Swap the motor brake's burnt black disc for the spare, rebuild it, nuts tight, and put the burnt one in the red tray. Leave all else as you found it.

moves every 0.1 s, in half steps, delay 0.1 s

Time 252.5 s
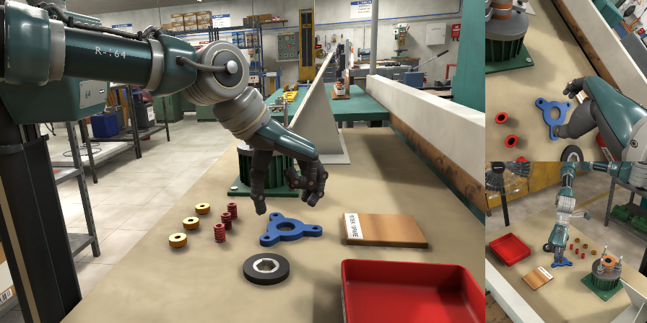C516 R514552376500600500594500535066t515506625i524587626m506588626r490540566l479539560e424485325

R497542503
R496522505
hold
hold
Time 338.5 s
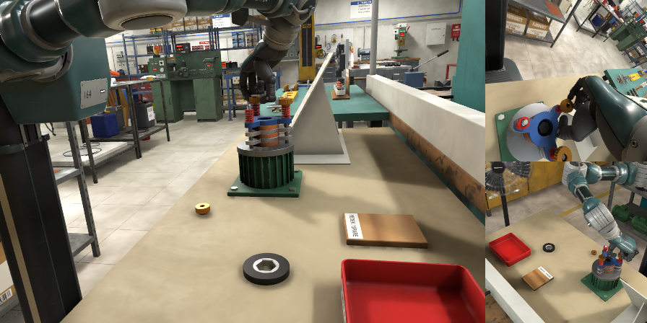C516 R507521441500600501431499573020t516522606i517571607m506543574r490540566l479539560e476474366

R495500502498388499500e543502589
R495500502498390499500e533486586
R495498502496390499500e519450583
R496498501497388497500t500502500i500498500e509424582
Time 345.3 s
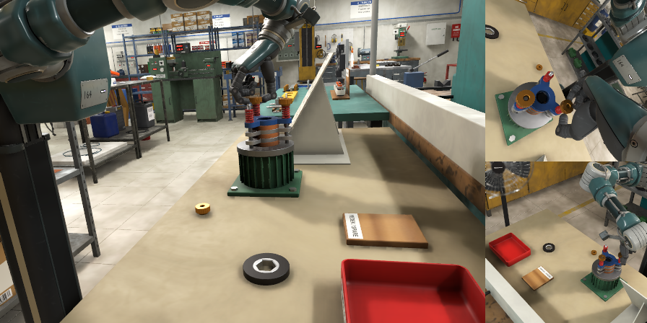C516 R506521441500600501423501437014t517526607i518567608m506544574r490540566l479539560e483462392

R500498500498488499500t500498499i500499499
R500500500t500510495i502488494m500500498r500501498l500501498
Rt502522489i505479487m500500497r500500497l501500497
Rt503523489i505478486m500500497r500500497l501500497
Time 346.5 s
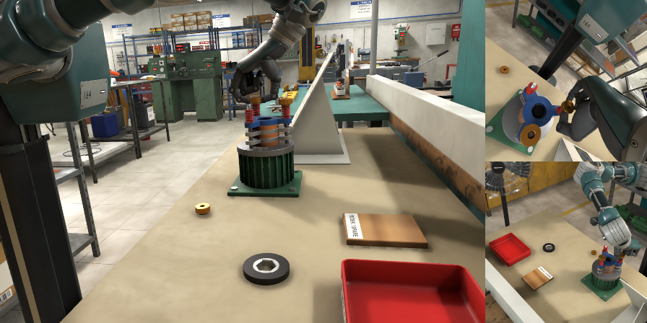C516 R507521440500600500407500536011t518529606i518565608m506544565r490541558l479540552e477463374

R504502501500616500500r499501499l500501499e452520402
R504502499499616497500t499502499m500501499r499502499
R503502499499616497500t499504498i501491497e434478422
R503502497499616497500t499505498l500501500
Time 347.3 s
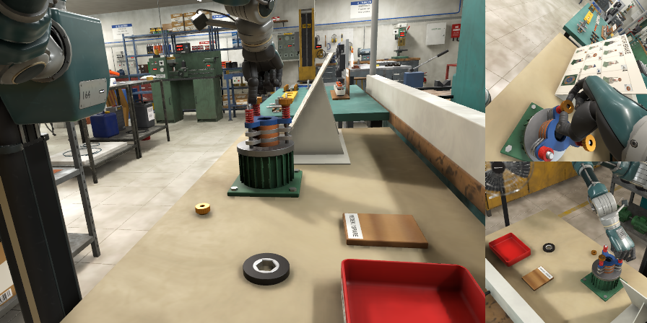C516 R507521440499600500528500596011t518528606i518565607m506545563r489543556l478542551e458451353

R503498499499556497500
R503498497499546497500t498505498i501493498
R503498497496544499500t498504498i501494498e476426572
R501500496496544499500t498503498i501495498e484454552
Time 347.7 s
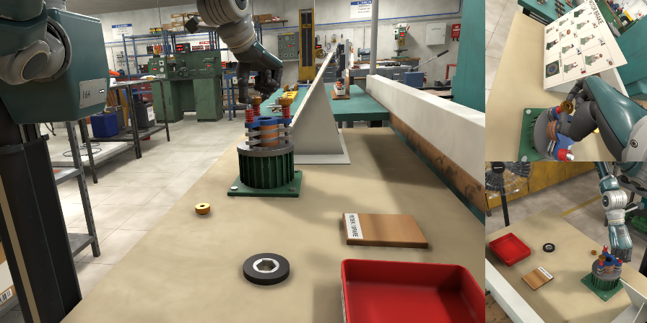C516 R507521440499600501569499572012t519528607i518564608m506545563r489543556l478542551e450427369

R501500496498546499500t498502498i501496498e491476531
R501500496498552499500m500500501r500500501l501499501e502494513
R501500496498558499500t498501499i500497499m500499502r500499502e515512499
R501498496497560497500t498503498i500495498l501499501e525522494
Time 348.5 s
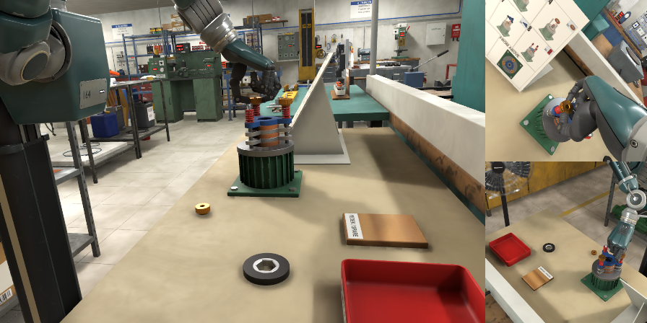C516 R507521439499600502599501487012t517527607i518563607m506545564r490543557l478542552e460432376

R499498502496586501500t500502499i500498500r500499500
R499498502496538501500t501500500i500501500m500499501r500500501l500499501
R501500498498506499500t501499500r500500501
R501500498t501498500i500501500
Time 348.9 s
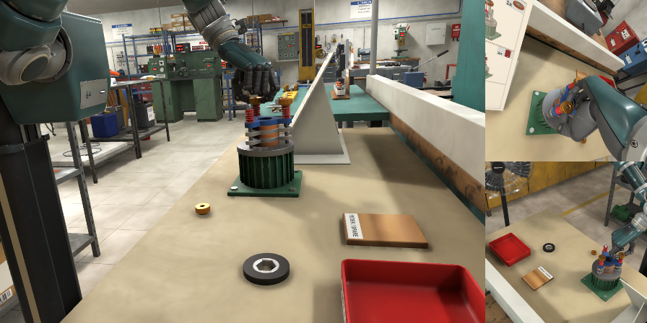C516 R506521440500600501582501443013t516527607i518565608m506545564r490542557l478541552e463431386

Rt501497500i500502500
Rt500496500i500504500
Rt500495499i499506500m500500504r500498503l501499502
R497498501m500500506r500498504l501499504
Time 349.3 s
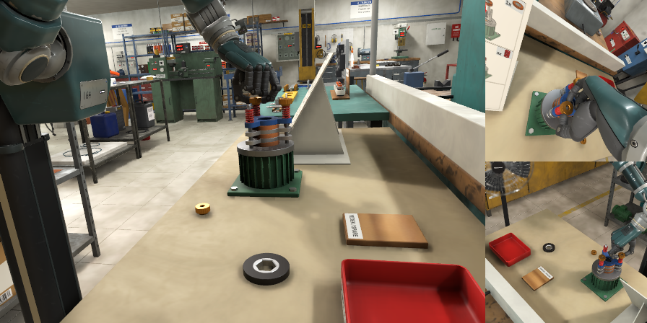C516 R507522439500600501582500443018t516523607i518568608m506544565r490542557l478541552e463431386

Rt500500499m500499507r500499504
Rm500500505
Rm500500503r500500502l500500502
Rm500500502r500500502
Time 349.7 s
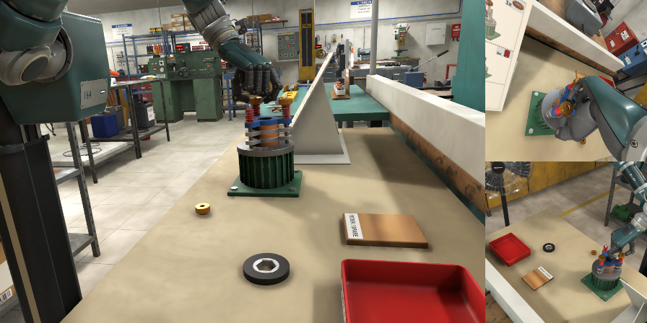C516 R507521439500600501582500443021t516522606i517572608m506544573r490541562l478540556e463431386

R497498503r500500502l500500502
Rr500500502
Rr500500502l500500501
R497500501
R497496501l501499501
R497478501
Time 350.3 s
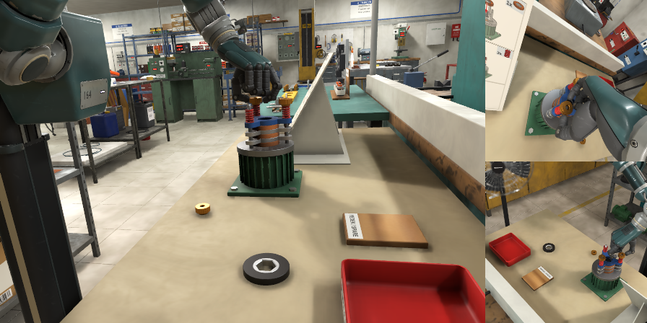C516 R506521439500600500582500443021t516522606i517572608m506543574r490541565l478540559e463431386

R499460502
R499450502
R496452499500496500500t500499500i500501500
R485460482500490500500e468484465
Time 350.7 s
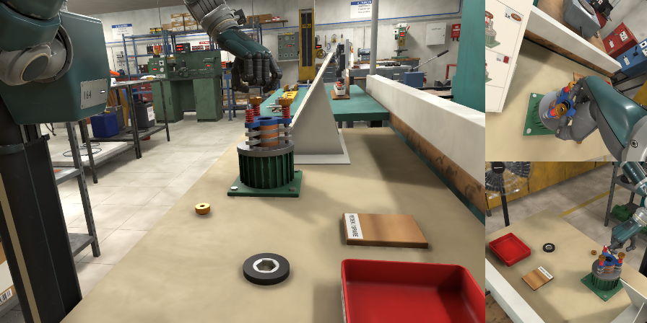C516 R506515439500600500582500443021t516522606i517572608m506543574r490541566l479539559e461429384

R470470460499478502500
R454484433500452500500
R443496416500428500500
R438504412500416500500e395578325
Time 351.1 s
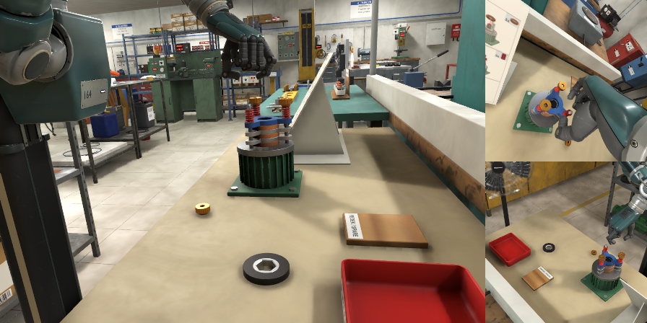C516 R500508429500600500594500466022t516521606i517572608m506543574r490541566l479539559e446431360

R441506420500412500500e382604337
R448514431500416500500
R454520439500420500500e396652387
R457528442499422502500e409660417
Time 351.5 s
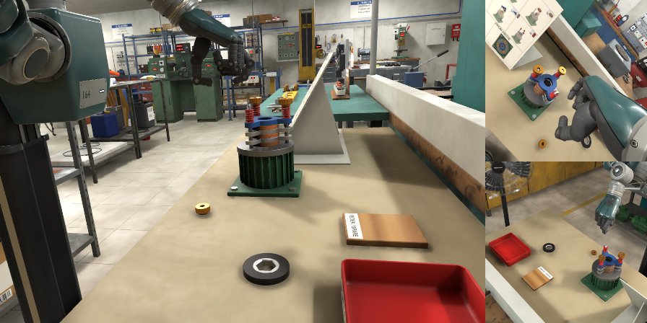C516 R489510412500600501597500525022t516521606i517572608m506543574r490541566l479539559e424456331

R461550444499422502500e416652443
R463576449500422500500
R472596460500428500500
R480606474498438499500
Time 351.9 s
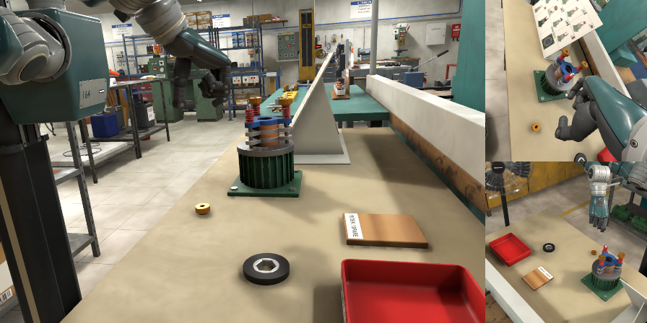C516 R481522401500600501569500572022t516521606i517572608m506543574r490541566l479539559e410480322

R488612485498448499500
R492612493500456500500e515518499
R494604498501464498500e525514500
R496590501501470498500e531514502
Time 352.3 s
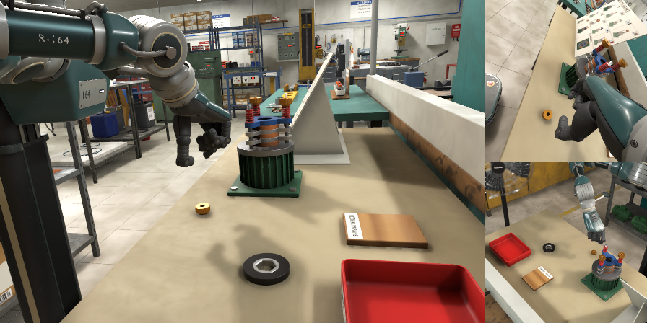C516 R479545398499600500540500592022t516521606i517572608m506543574r490541566l479539559e413484323

R497558503499480497500e523512500
R497528503e508508501
hold
R497498501500500500500
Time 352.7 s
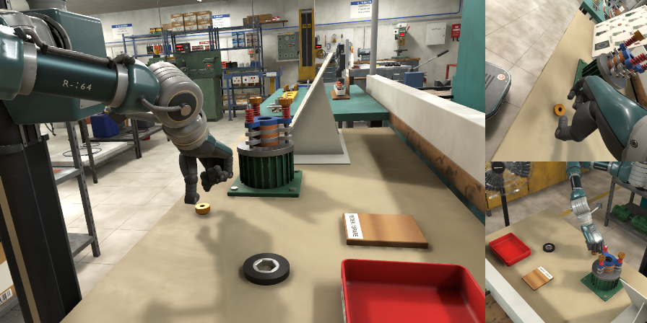C516 R479556398500600500529500596022t516521606i517572608m506543574r490541566l479539559e416485323

hold
hold
hold
hold
R501518503
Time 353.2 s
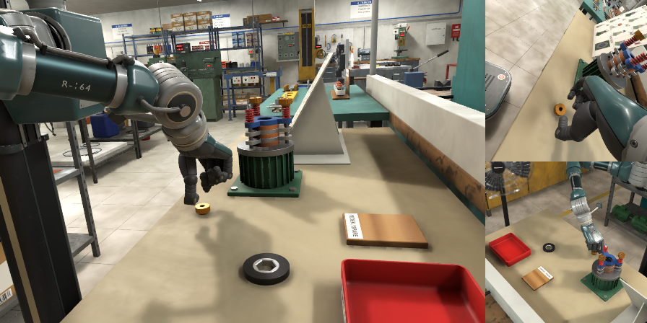C516 R479556398500600500529500596022t516521606i517572608m506543574r490541566l479539559e416485323

R501536503t500503500i500497500
R501542503t501505500i501495500
R499532502i501495500
R499516504i501495500
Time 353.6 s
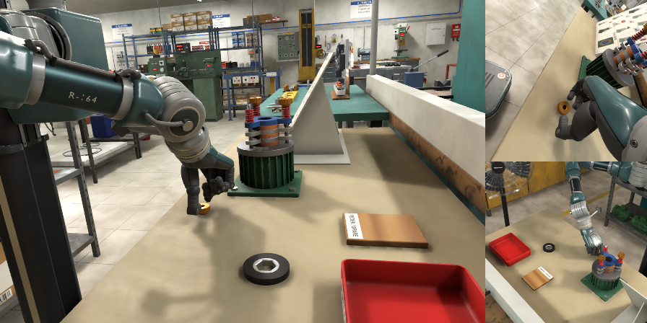C516 R480562398500600500529500596017t517524606i517569608m506543574r490541566l479539559e419486324

R499504504t500502500
Rt500502500i500498500
Rt500503499i501495498
Rt501515494i503484492m500500497r500500498l500501498
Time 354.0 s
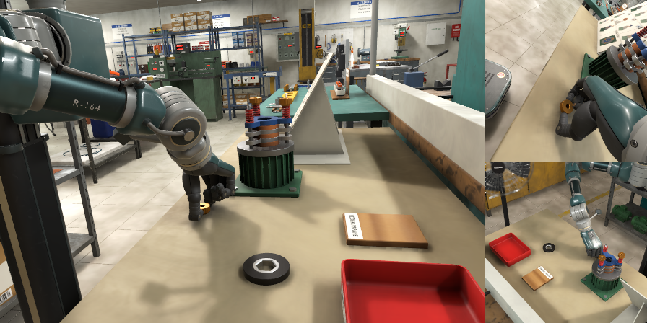C516 R480564398500600500529500596013t517526606i518565608m506543574r490541566l479539559e419486324

Rt503524488i505477485r500500497l500500497
R497494501t502521490i503481488m500500497l501500497
R499464502500496500500t503518493i503483492m500500497r500500497l501501498
R501428503500488500500t502514495i502486494m500500497r500500497l501501498
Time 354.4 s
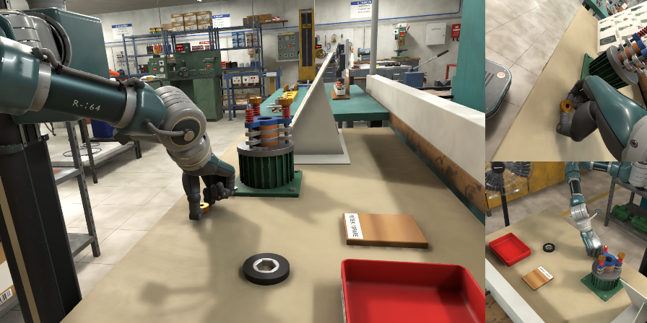C516 R480563398500600500529500596009t517528605i519563606m506543571r490541563l479539556e419486323

R501400504500470500500t501511496i502488496m500500497l500500498
R499388504500452500500t500507497i502491496m500500497r500500497l500500498
R501384503500442500500t500505497i502492496m500500497l500500498e533466509
R504384506500434500500t499503498i501494497m500500497r500501497l500501498
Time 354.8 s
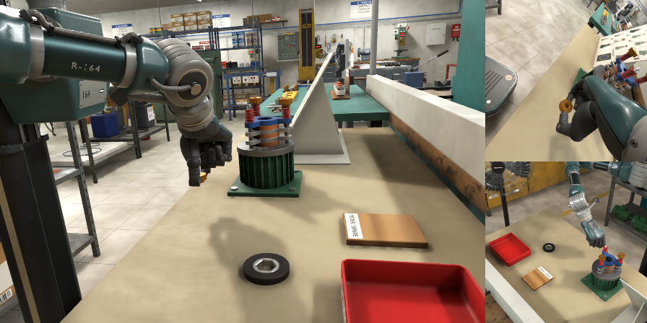C516 R480543398501600500505500600010t518529607i518564609m507544567r490541559l479540554e421481324

R514390515499418502500t499502498i500495497l500501498
R522404527499400502500t499501499i500495498m500501499r499501499l500501499
R533424537501390503500t500500499i501495498m500501501r499501501l500500501e633448566
R539444546501386503500i501496498m500500502r500500502l500499502e636452584
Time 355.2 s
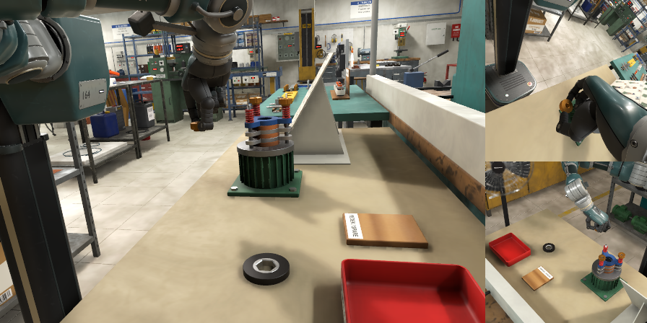C516 R482524400501600500455501589011t518528606i517565608m507544564r490541557l479541552e435474329

R542462549499384502500m500500503r500500503l500499503e629462597
R543476551499384502500t499502499i501495498e619476606
R545486552500386500500t499504498i501493497m500500501r500501500l501500500e605482611
R546492555500386500500t499505498i501492497m500500498r500501498l501501498e582454620
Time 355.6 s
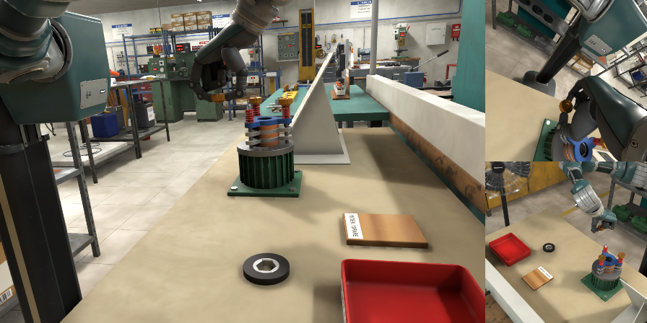C516 R492514410500600501402500518012t518528606i518565608m507544567r490542560l478540555e466465354

R546496555498388499500m500500497r500501497e560430625
R544496550498398499500t500504498i501493497l500501498e540442608
R527498531498434499500t500503499i501494498m500501498r500501498e523474566
R511500512498470499500t500502499i501495498r500500499
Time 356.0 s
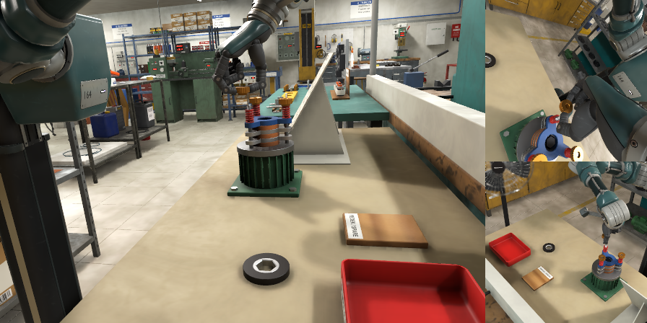C516 R501513421499600501415500447011t517528606i518564608m507544564r490543557l479541552e474455375

R502500501t500501499i501496498m500500501
Rm500499502r500499502l500499501
Rt500500499i501496498m500499503r500499503l500499502
Rt500501499m500499503l501499503
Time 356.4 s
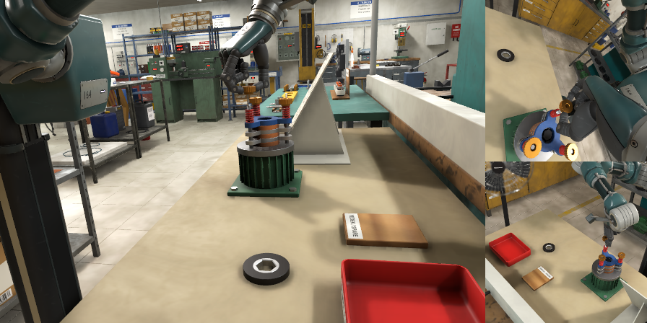C516 R502514421500600500419500441012t517528607i518565608m507544565r490542558l478541552e475455375

Rm500500502
hold
R496506505i500495499
R494520511
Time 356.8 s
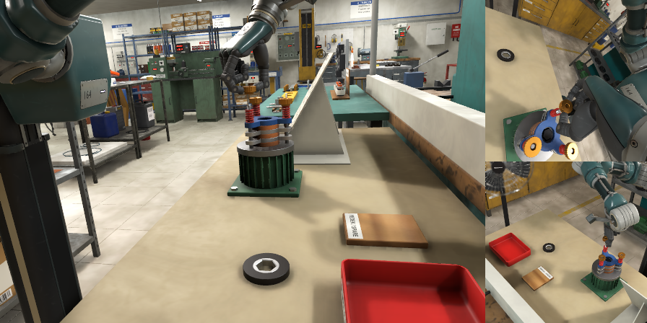C516 R502514421500600500419500442012t518527607i518564608m506544568r490542560l479540555e475455375

R494526511
R497518508i501496498
hold
R497500501
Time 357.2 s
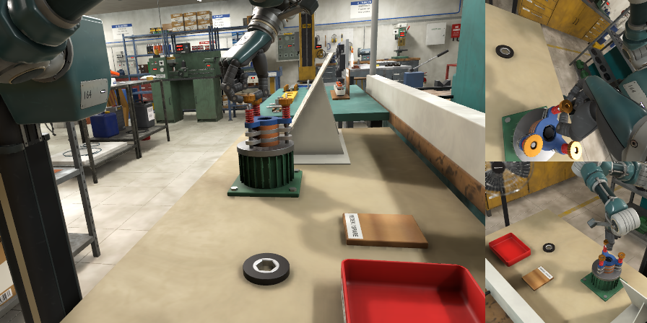C516 R502518422500600500419499442012t518527607i518564609m506544568r490542560l479540555e476457376

R497500501
hold
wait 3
R497502501
R497510501
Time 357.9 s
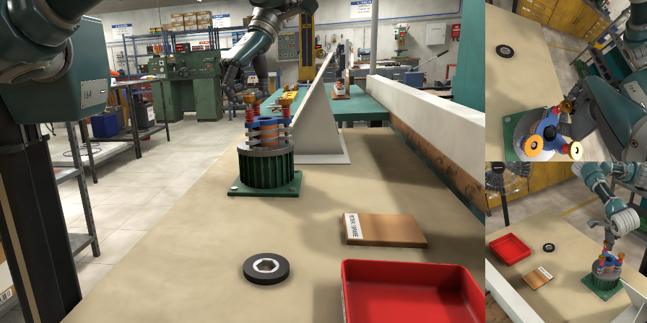C516 R502518422500600500419500442012t518527607i518564608m506544568r490542560l479540555e476457376

R497516501
R497512503
hold
hold
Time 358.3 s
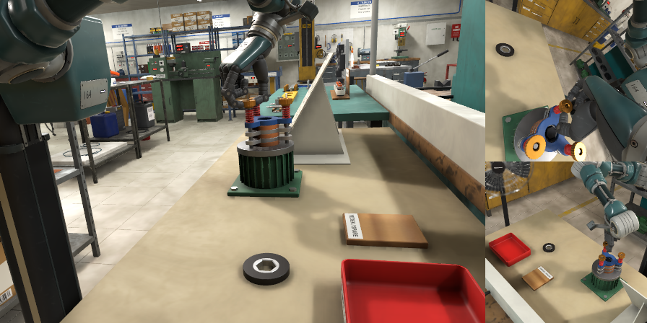C516 R501521422500600500419500442011t518527606i518564608m506544568r490542560l479540555e476458376

R500500500501546498500e494500487
R503498497501592498500
R504498495500614500500e480506455
R503500497500614500500
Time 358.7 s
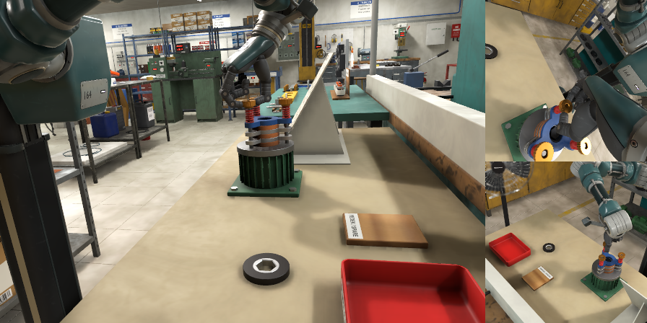C516 R502520422500600500402500478011t517527607i518564608m506544568r490542560l479540555e474459371

R503500497500616500500e461500435
R501500496500616500500i501495498e453514422
R501500496500616500500t501502499i501494498m500500499l500500499
R501500498500616500500t501504498i501493497m500500498r500500498l500501498e436532411
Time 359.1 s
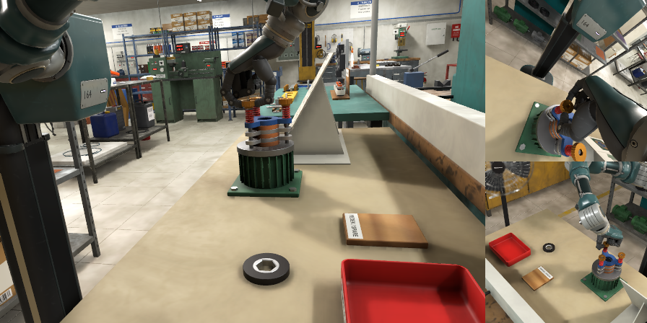C516 R503520422500600500417500556011t517528606i518565608m506544568r490542560l479540555e466461356

R501498498501618498500m500500497r500501497
R501500496501616498500m500500497l500501498e419496429
R499498496499614497500t501503499m500501498r499501498
R499498496499610497500e425464461
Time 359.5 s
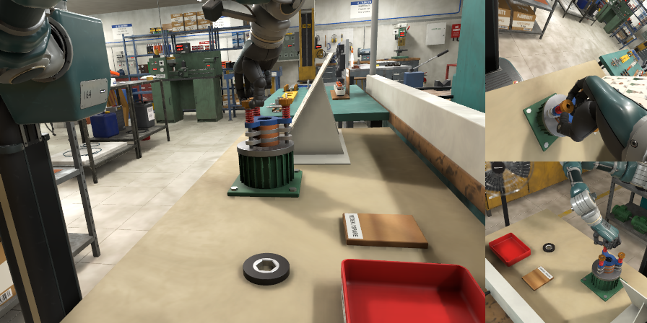C516 R503521421500600500475500597011t517529606i518565608m507544565r490542558l479541552e455462344

R499498496501600498500
R499498497501588498500e450442497
R499498497501580498500
R499496497501572498500t500502499m500500499l500500499
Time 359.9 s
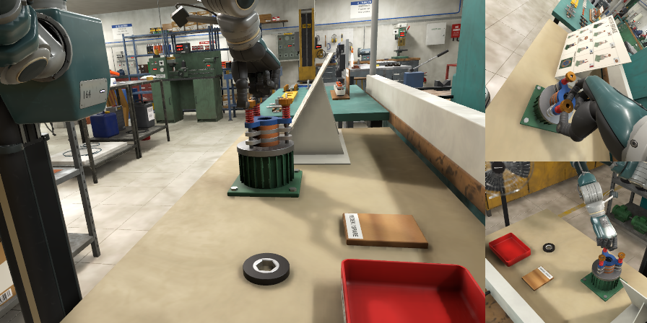C516 R503521421499600500551501586011t518528606i518565608m506545564r489543557l478542552e441449341

R499496497499564497500t499502499i501493498
R496498499499560497500i501494498m500500501l501500500e488430545
R496498499498562499500t499502499r500500501l501500501e498464529
R496498499498568499500t499501499e514500507
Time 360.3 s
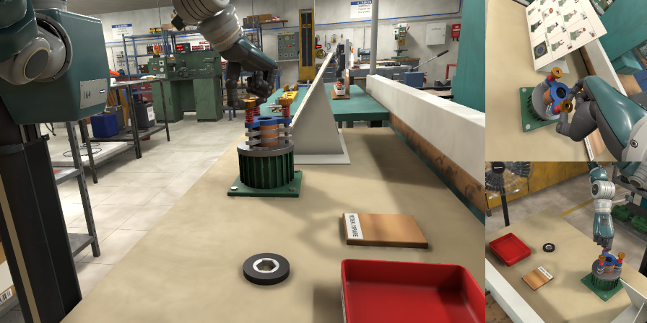C516 R503521421499600500581500559012t518528607i518565608m507545563r489543556l478542551e438437347

R498498499498576499500i500495498m500499502r500499502l500499502e532522501
R498498499499584497500t499500499m500499503r500499502l500499502e550530509
R497498501499598497500i500496498m500499503r500499503l501499502e570534525
R496498505500608500500m500500503l501499502e581518552
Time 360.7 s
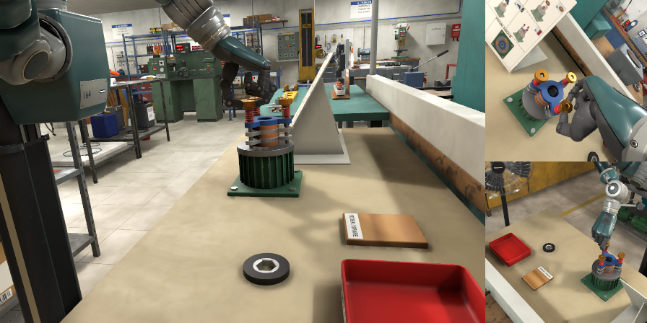C516 R503521420500600500600500502012t517527607i518564608m506544567r490542559l478541554e447441351

R495498507500614500500t501502499
R495498507498616499500t501504498i501496498m500501500
R497498508498616499500t502505498i501495498m500500497r500501498l500501498e558480599
R500498506497616501500t502504498e550488592
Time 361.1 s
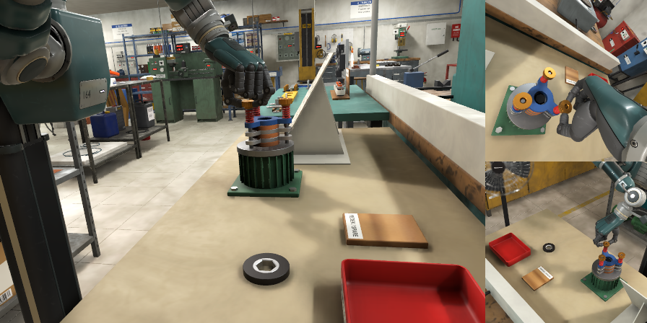C516 R502521420500600501570500429011t516527607i518563608m506544568r490541561l479540555e462439368

R501498504497616501500t502503498i501496499m500500497r500501497e538488584
R501498504499600502500t501502499i500497499m500500499r500500499
R503498503500556500500t500501500i500499500m500500501r500500501l500500501
R504500501500502500500t500499500i500500499m500500502
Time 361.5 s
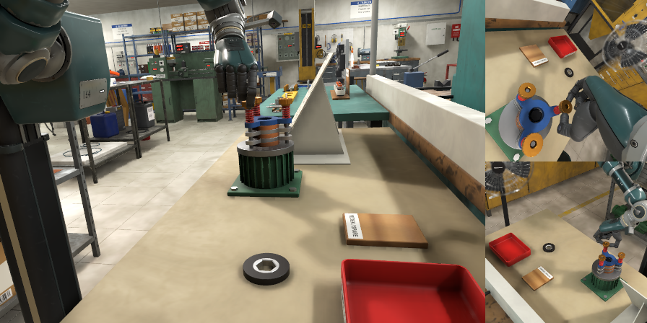C516 R501521421500600500504500400011t515528607i517564608m506544565r490542558l478541553e468438381

R503500499500446500500t501498499i500501499r500500501e482490479
R503500499502406501500t501497499i500502499
R500498500501388503500t501497500i500502500
R498498499499384502500t500495500i499506500m500500502r500499502l500500501e452508413
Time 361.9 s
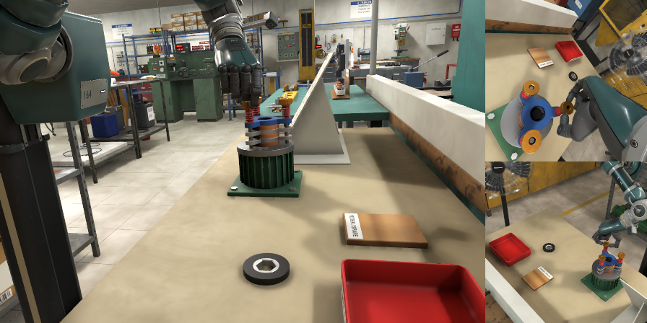C516 R502521420500600500546500411015t516524607i517566607m506544567r490542560l478541554e463437372

R498498499500384500500t500495499m500499504r500498503l500500502
R499500502502384501500t501498499m500499505r500499504e436534394
R499500502502386501500t501501500m500500504r500499503l500500502
R501500503502388501500t501502500m500500503r500500502e432554404
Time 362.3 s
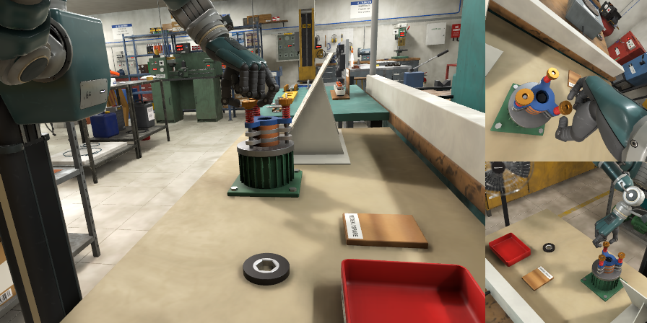C516 R503521420499600500596501472022t516520606i517571608m506543572r490541563l478541556e451443352

R501500503503396499500r500500502l500500502
R501500504503406499500l501500501
R499500504503412499500l501500501
R501498504503418499500r500500501l501499501
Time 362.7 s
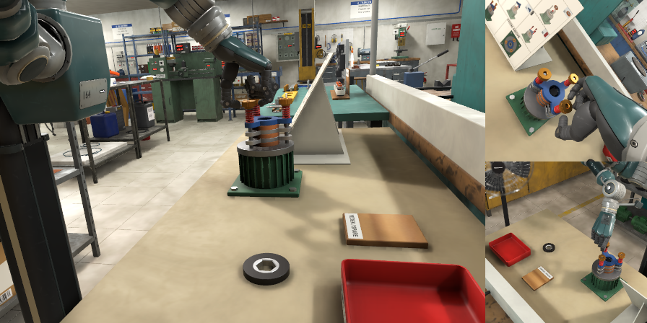C516 R503521420499600499591501542020t517522606i517572608m506543574r490540565l478541558e441453339

R501498503503420499500e497568471
R501500504502418501500e513588475
R499502502502414501500l500499501e524584487
R501500504502410501500
